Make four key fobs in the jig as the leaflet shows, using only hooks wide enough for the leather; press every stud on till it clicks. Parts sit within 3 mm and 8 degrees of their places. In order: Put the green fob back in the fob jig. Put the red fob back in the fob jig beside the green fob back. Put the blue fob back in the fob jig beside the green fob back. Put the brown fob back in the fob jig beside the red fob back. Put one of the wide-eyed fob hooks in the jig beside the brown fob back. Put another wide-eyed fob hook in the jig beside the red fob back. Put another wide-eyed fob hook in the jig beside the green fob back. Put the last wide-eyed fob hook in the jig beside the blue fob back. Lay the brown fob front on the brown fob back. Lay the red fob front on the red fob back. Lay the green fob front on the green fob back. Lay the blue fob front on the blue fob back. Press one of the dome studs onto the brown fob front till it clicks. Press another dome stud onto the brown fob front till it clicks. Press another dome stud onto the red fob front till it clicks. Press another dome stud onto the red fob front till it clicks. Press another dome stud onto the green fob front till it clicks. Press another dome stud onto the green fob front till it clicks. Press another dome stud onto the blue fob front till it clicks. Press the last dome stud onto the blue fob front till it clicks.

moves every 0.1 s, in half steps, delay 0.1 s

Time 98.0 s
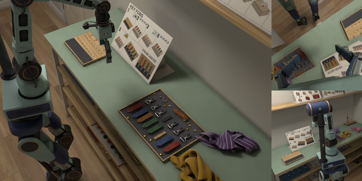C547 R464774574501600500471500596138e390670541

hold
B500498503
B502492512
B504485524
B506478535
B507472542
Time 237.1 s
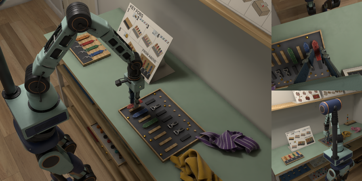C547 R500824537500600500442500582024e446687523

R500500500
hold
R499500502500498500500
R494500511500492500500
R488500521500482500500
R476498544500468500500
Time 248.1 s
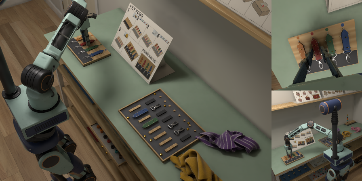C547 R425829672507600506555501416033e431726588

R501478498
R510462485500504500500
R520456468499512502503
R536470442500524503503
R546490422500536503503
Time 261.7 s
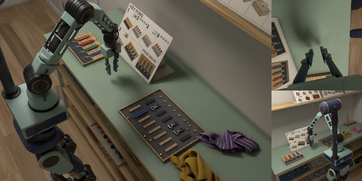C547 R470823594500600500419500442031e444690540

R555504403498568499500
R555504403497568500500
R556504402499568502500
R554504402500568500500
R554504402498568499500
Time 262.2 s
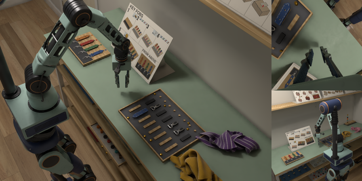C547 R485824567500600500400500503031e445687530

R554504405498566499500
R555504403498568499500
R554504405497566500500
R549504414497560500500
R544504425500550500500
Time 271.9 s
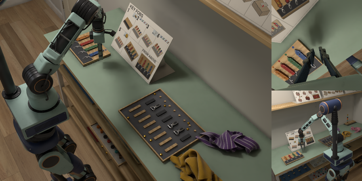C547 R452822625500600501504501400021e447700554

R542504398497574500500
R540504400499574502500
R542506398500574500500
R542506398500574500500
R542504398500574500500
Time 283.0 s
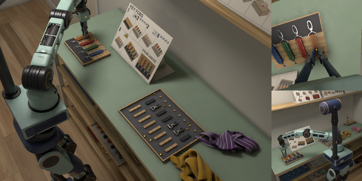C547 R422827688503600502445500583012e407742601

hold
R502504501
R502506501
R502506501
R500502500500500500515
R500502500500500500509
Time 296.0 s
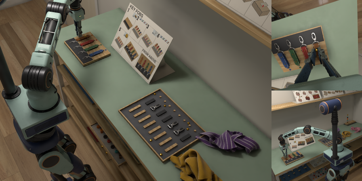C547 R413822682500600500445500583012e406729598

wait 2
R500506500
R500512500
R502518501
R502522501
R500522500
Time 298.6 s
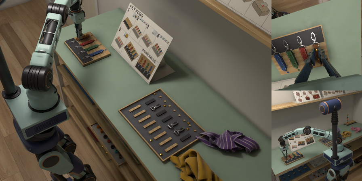C547 R413827682500600500444500583012e406732599

hold
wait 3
R500504500
R498510499
hold
R500504500500500500514
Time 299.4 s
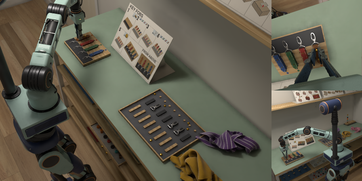C547 R413828682500600500444500583012e406732599

R500502500500500500509
hold
hold
hold
hold
R500492500
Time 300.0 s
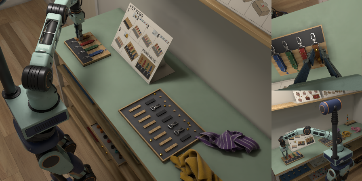C547 R413828682500600500444500583021e406732599

R502478497
R510462485
R519456466
R533470442
R544490420
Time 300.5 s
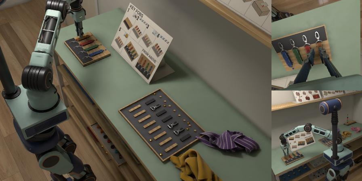C547 R416820677500600501444500583021e407724596

R554500405
R556500402
R554502402
R554504402
R554504402
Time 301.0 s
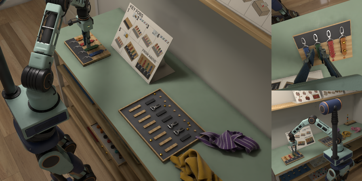C547 R430820652500600501444499583021e415703581

R556504402
R554504405
R554504402
R555504401
R555502401
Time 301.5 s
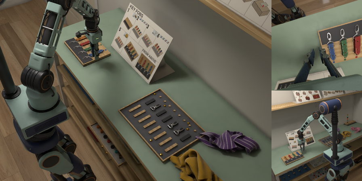C547 R444822625500600501444499583021e421692567

R555502403
R555504403
R555504403
R554504402
R552504404
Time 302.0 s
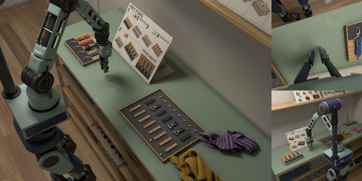C547 R459823598500600501444499583021e428686553

R554504405
R555504403
R554504402
R552504404
R554504402
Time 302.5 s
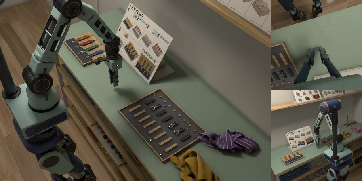C547 R473824572500600500444500583021e434683540

R556504402
R555504403
R554504405
R555504403
R554504405
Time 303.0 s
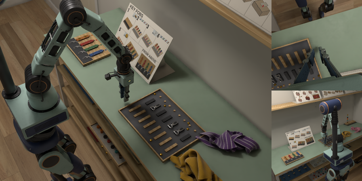C547 R488825545500600500444500583021e441684527

R554504402
R555504403
R556506402
R555506403
R554504405
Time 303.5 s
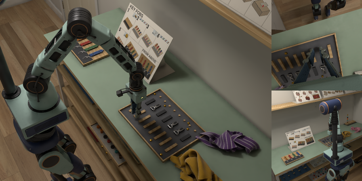C547 R503826518499600500444500583021e448687514

R554504405
R555504403501500498500
R549504411e520528445
R541504425
R529504449
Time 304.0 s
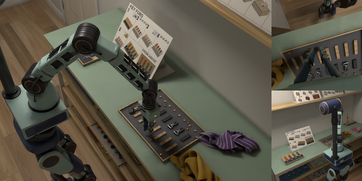C547 R516827492499600501444499583021e455695500

R519502469
R508500486
hold
hold
hold
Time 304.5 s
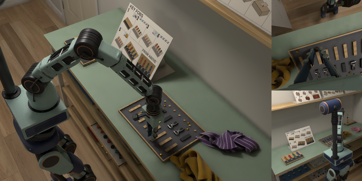C547 R520828486500600500444499583021e457698496

R500500500
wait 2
R500504500
R498510499
R498516499
R498520499
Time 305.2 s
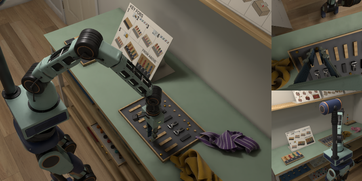C547 R520829486500600500444500583021e457698496

R500520500
R500518500
R500514500
R500510500
R500506500
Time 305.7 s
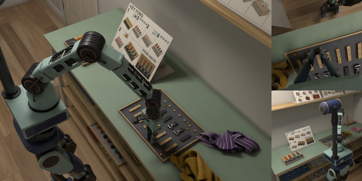C547 R520834486500600500444500583021e460701495

hold
R500502500500500500486
hold
hold
hold
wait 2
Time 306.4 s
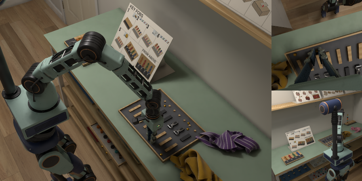C547 R520834486500600500444500583013e460701495

hold
hold
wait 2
R500492500
R500482500
R500470500
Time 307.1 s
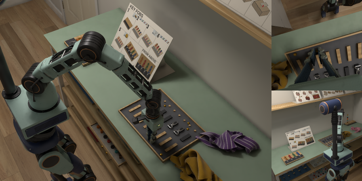C547 R520833486500600500444500583012e460701495

R500464500
R500468500
R500476500
hold
R503496500
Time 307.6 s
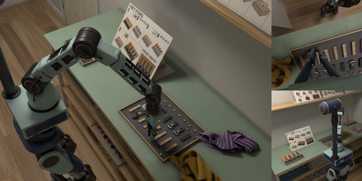C547 R519825486500600500444500583012e456697496

hold
R500500500
R499500502
R495500509
R488500521
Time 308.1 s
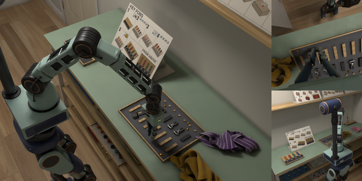C547 R520825486500600500444500583012e456697496

R480498542
R468496564
R460496580
R454496591
R453496595
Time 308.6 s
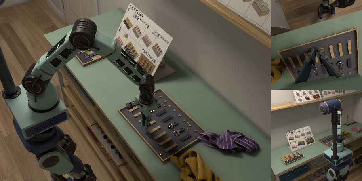C547 R512825502500600500444500583012e452692503

R453496595
R452496597
R452496597
R452496597
R453498595
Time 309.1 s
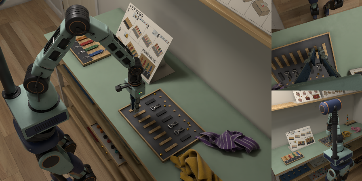C547 R499824529500600500444500583012e446686516

R453498595
R453496595
R453496595
R452498594499500502500
R452498597
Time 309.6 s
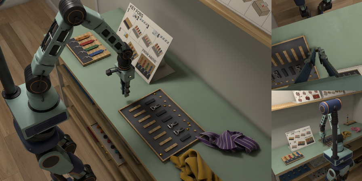C547 R487823556500600500444500583012e440684529

R453496595
R453496595
R453496595
R453498595
R452498597
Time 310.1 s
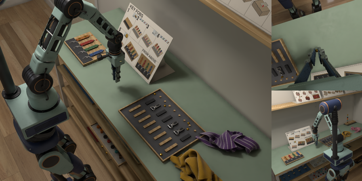C547 R474822582500600499444501583012e435684542

R452496597
R453496595e488514541
R455496597e488518541
R453498595e484520546
R452498597e483522548
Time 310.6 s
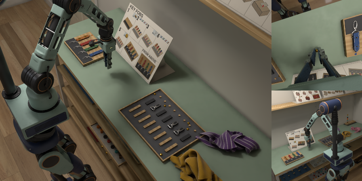C547 R461821609500600499444500583012e430688555

R452498597e483524550
R452498597e482528549
R453498595e482532549
R453496595e481536551
R454496598e479540552
